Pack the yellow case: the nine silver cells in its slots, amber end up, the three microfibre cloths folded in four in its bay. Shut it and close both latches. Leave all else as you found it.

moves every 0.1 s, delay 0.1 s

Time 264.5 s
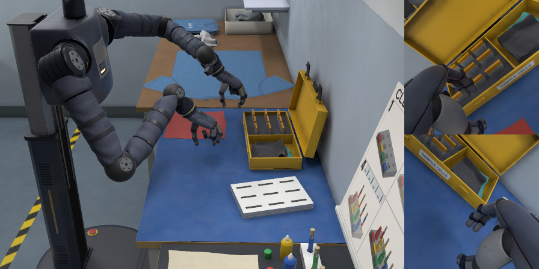C529 R504707628500600500600500510045t515517625i524577626m507577626r490540566l479539560e440690559 L527701691501600500401501512044t515483625i523423625m507424625r490460566l478461559e458639758

R499501544 L474503543
R497502545 L473505542500502501500
R495503547 L472507541
R493505548e507497537 L471510539500502500500
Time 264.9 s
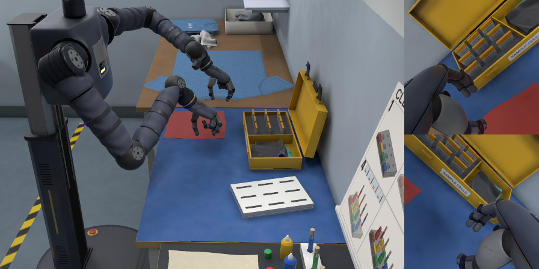C529 R503708648500600500600500510045t515517625i524577626m507577626r490540566l479539560e445690576 L516703709500600500401500514044t515483625i523423625m507424625r490460566l478461559e441632768

R490507548e514490530 L470513537500502500500
R487510547e520484524 L469517534500502500500
R484513545e521482523 L468520530
R482516543e518481524 L469524527500501501500
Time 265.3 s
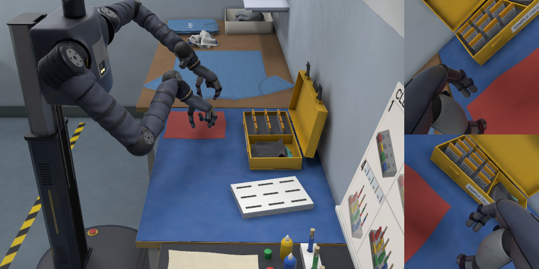C529 R499712666500600500600500510045t515517625i524577626m507577626r490540566l479539560e453684588 L505710723501600500401501516044t515483625i523423625m507424625r490460566l478461559e426625774

R482518539e515481525 L471527524500502501500
R487525528e511485518 L479531517
R493530515e504494509 L488533509
R498528505e498501503 L496529503
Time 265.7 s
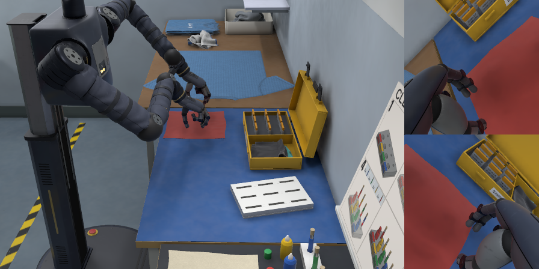C529 R494723679501600499600499510045t515517625i524577626m507577626r490540566l479539560e457678596 L496723731500600500402500518044t515483625i523423625m507424625r490460566l478461559e423624774

R499521501 L500521500
R499511499 L500511500
R499504499
L499500500
